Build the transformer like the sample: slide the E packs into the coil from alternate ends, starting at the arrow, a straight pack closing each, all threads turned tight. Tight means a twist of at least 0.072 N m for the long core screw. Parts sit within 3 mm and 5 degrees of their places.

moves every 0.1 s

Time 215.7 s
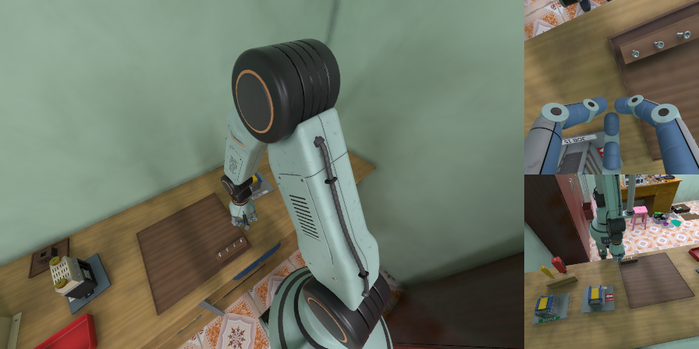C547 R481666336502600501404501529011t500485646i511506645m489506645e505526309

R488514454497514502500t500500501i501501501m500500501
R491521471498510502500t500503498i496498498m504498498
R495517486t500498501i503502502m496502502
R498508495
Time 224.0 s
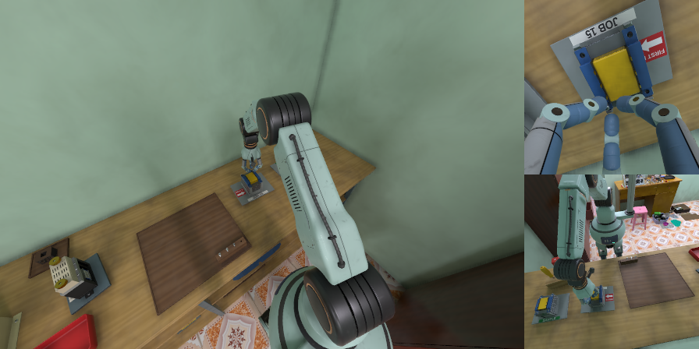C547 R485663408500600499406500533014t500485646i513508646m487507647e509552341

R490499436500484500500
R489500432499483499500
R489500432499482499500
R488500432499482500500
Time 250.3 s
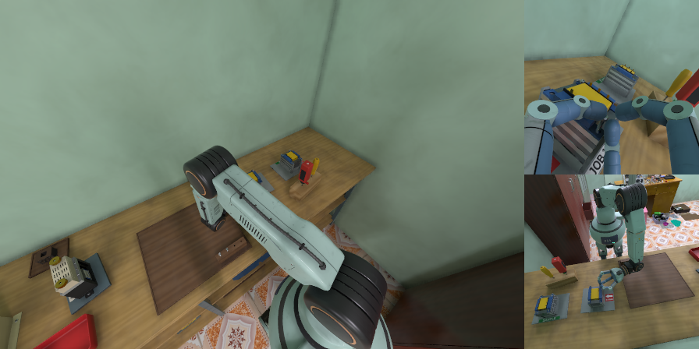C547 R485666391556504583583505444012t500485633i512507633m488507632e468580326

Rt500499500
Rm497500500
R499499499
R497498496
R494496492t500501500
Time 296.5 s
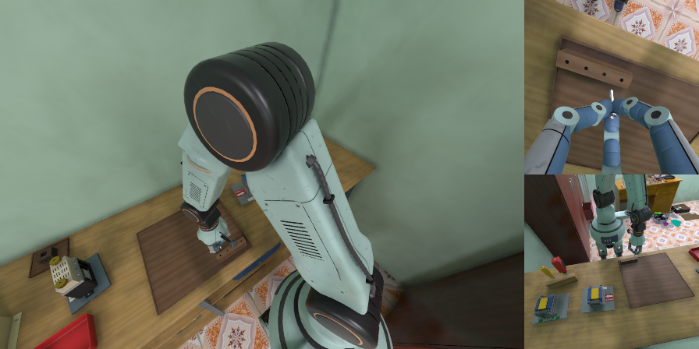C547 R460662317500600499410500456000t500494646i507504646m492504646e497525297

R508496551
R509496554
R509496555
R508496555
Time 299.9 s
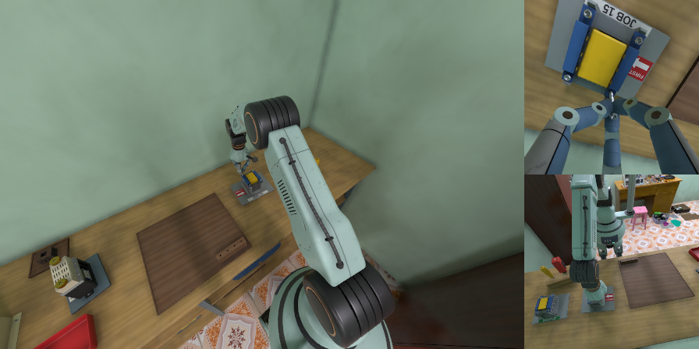C547 R473662407500600499410500456000t500494646i507504646m493505646e503555340

R500505500
R500504500t500503498i495498497m505497497
Rt500501500i499500500m501500500
Rt500498500i501501500m499501500
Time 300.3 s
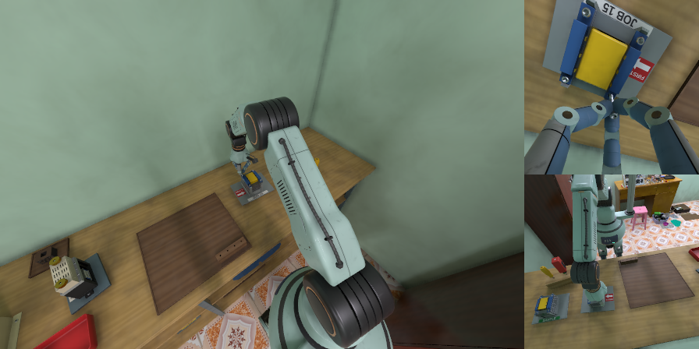C547 R473664407500600499410500456000t500494646i508505647m492505646e503556341

Rt500496500i503502500m497502500
Rt500493500i505503500m495503500
Rt500493501i505503500m495503500
Ri503501500m497501500
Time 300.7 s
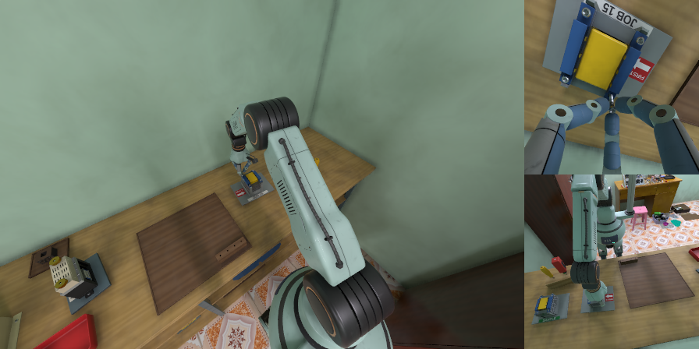C547 R473664407500600499410500456012t500487646i512507647m488508647e503556341

Rt500498500
hold
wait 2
R500505500
R500509500i499500500m501500500
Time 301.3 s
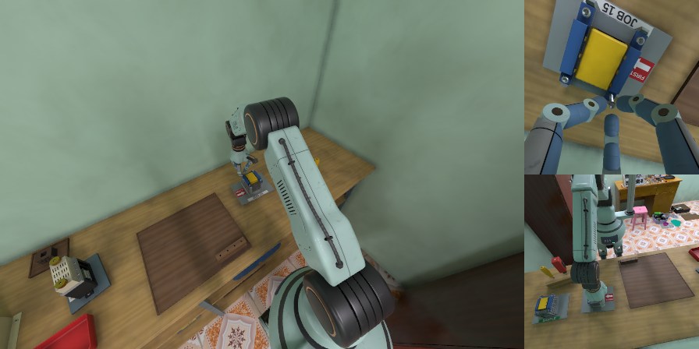C547 R473664407500600499410500456014t500485646i513507647m487508646e503556341

R499508500t500504499i495497498m505497498
R500503500t500499500i499500500m500499500
R504501501t500503499i496498498m504498498
R507500503t500499501i501501501m499501501
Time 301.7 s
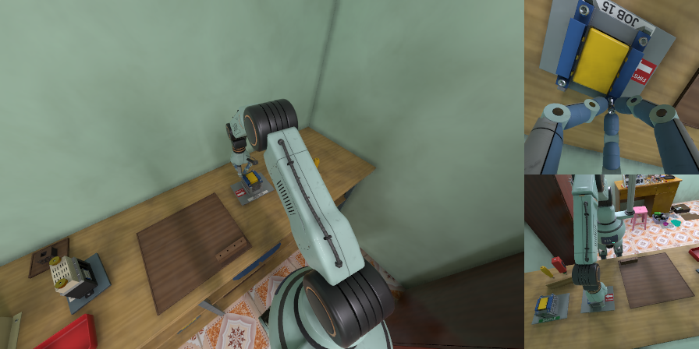C547 R473667407500600499410500456010t500486646i511506646m489506646e503557342

R504500504m499501501
R499500503i502501501
R496500502
R495500501
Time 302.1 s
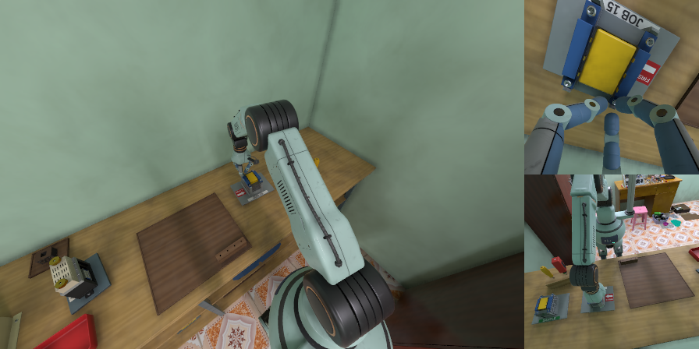C547 R474667409500600499410500456011t500486647i512507646m488507646e503558342

R494500499
R495500498
R498500496
R500500495
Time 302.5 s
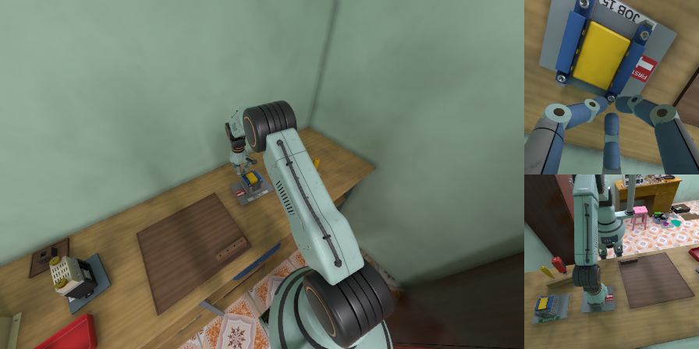C547 R472667408500600499410500456012t500486647i512507646m488507647e502558342

R502500495
R503500496
R504500497
R504500499
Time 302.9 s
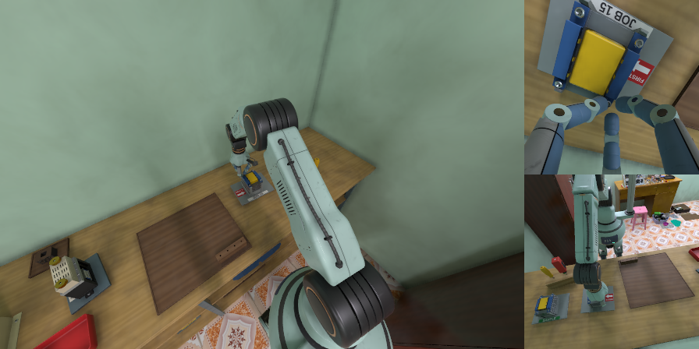C547 R473667406500600499410500456012t500486647i512507646m488507647e503557341

R505500501
R504500503
R503500504
R501500505t500498500i502501500m498501500
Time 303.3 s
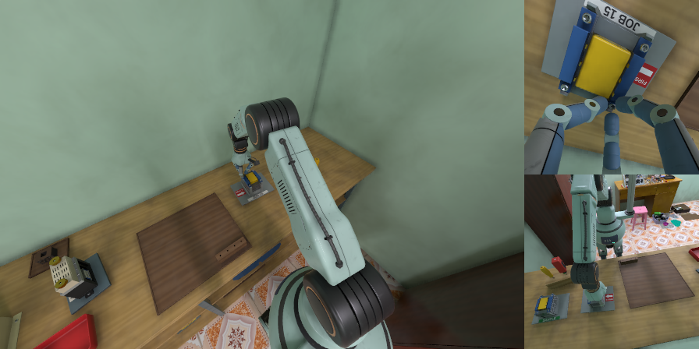C547 R475667407500600499410500456012t500486647i512507646m488507647e504557342

R498498502
R495496499t500499500
R495497499
R498499500
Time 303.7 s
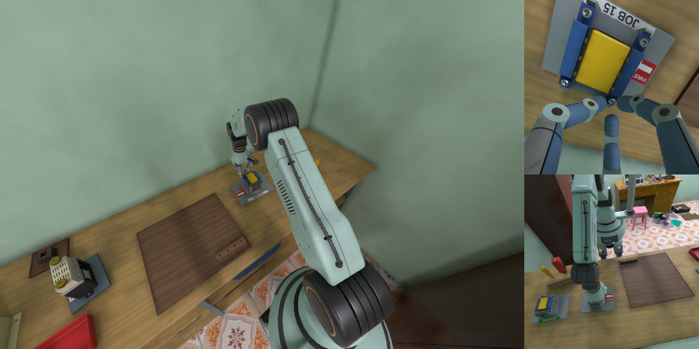C547 R473666408500600499410500456015t500485647i514508647m487508647e503557341

hold
hold
R500496500
R500489500t500494500i505503500m495503500
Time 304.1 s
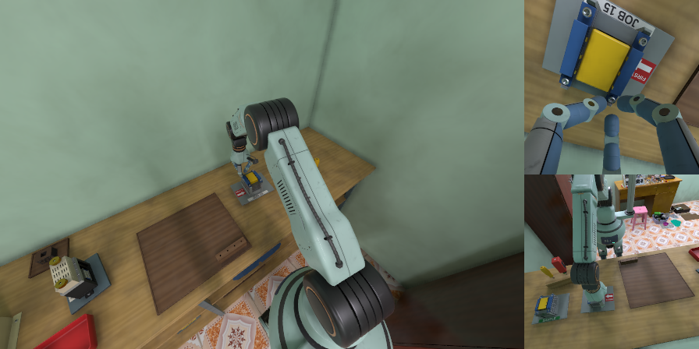C547 R473664408500600499410500456016t500484647i514508647m486508647e503557341

R500474500t500482500i515509500m485509500
R502460500500501500500t500478500i519511500m480511500
R509452498500504500500
R519452496500509500500m491505500
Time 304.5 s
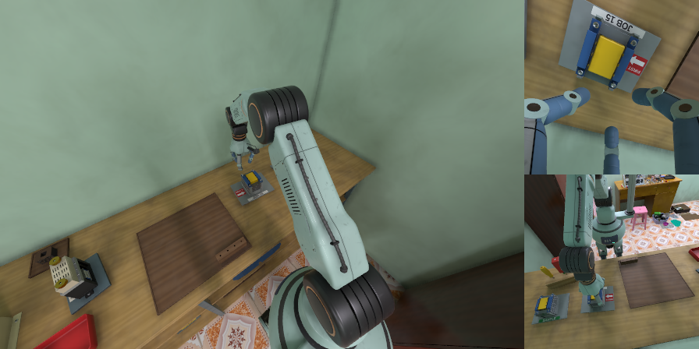C547 R476647407500600500408500460058t500463647i531518647m468518647e506549337

R537463494500517500500
R554476492499524500500
R564486490499528500500
R567490490500531500500
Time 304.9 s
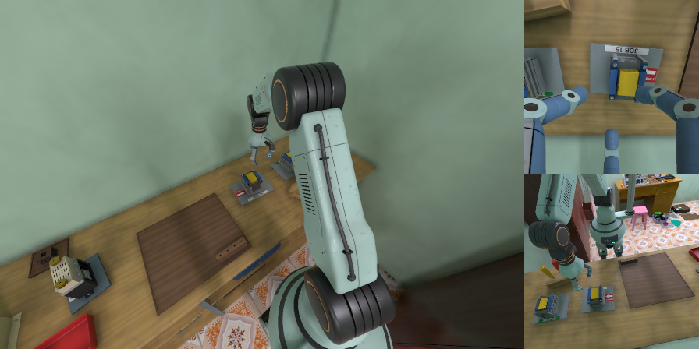C547 R499637403499600499400499496062t500462647i533519647m466519647e517537330

R568491489500531500500
R569491488499531499500
R569491488499531499500
R567492489499530499500
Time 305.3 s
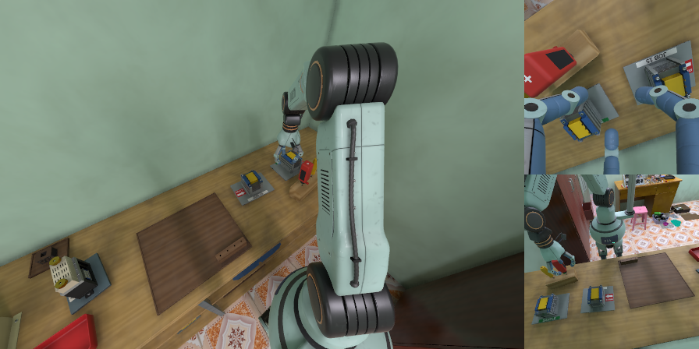C547 R529634398499600499409499542062t500462647i533519647m466519647e530529324

R563492490500529499500
R558492491500526499500
R542495493500519500500
R524497496499511500500
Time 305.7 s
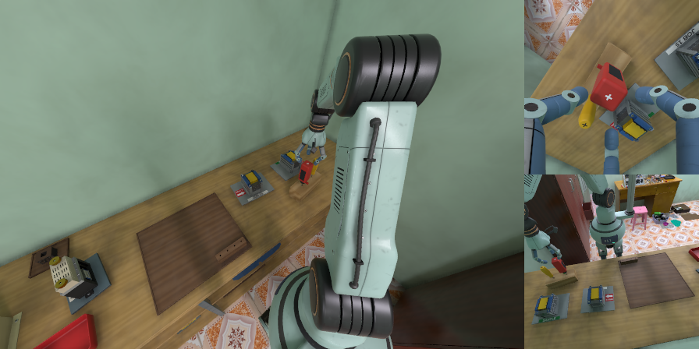C547 R550631395498600500428499570062t500461647i533519647m466519647e539526321

R510499499
R502500500500501499500
hold
hold
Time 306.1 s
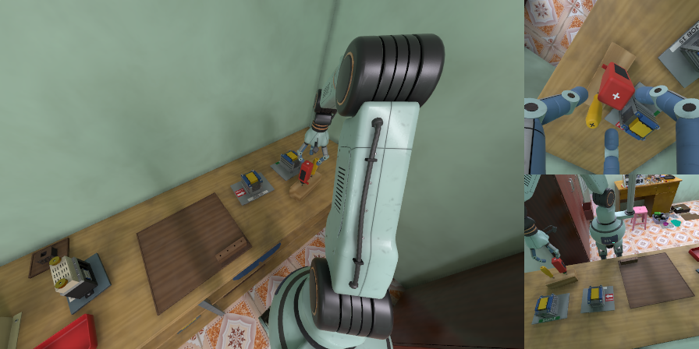C547 R552631394499600500430500571062t500461647i533519647m466519647e541526320

hold
R497504500500499500500
R495508499
R496511498501499499500
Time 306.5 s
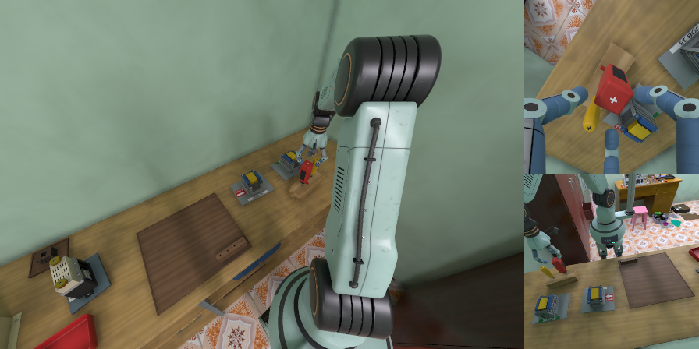C547 R550633394499600500429500571062t500461647i533519647m466519647e540526321

R497514499
R498523500500499500500
R499533500t500506500i496497500m504498500
R500541501
